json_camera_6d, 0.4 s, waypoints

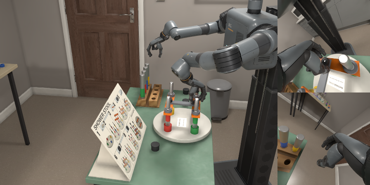R 112 -258 1973, 3 88 47, -93 -15 35, 49, tips 17 14 124, 26 79 124, 6 80 125, -13 41 67. L 304 39 1511, 2 89 45, -88 23 -41, 41, tips 17 -18 123, 26 -76 124, 6 -75 125, -13 -40 66. Base. Camera 916, -3 -89 -46
{"right": {"position": [0.112, -0.258, 1.973], "rotation": [-0.378, 0.442, -0.814, -0.925, -0.154, 0.347], "gripper": 0.049, "thumb": [0.017, 0.014, 0.124], "index": [0.026, 0.079, 0.124], "middle": [0.006, 0.080, 0.125], "ring": [-0.013, 0.041, 0.067]}, "left": {"position": [0.304, 0.039, 1.511], "rotation": [0.471, 0.391, -0.791, -0.882, 0.227, -0.413], "gripper": 0.041, "thumb": [0.017, -0.018, 0.123], "index": [0.026, -0.076, 0.124], "middle": [0.006, -0.075, 0.125], "ring": [-0.013, -0.040, 0.066]}, "base": [0.000, 0.000, 0.000]}

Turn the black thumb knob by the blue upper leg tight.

{"right": {"position": [0.112, -0.257, 1.973], "rotation": [-0.378, 0.441, -0.814, -0.925, -0.154, 0.346], "gripper": 0.049, "thumb": [0.017, 0.014, 0.124], "index": [0.027, 0.080, 0.125], "middle": [0.006, 0.080, 0.125], "ring": [-0.013, 0.041, 0.066]}, "left": {"position": [0.307, 0.040, 1.511], "rotation": [0.947, 0.128, -0.293, -0.319, 0.440, -0.839], "gripper": 0.041, "thumb": [0.017, -0.018, 0.123], "index": [0.026, -0.075, 0.124], "middle": [0.006, -0.076, 0.125], "ring": [-0.013, -0.040, 0.066]}, "base": [0.000, 0.000, 0.000]}
